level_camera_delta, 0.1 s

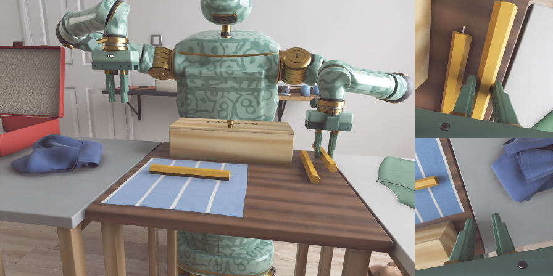R -237 93 757, 0 100 0, -98 0 18, 24. L 328 240 750, -1 100 0, 99 1 -15, 24. Base. Camera 272, 0 26 97, 100 -2 0

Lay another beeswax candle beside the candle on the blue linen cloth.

R500500500 L492478482500500500492 B500500500
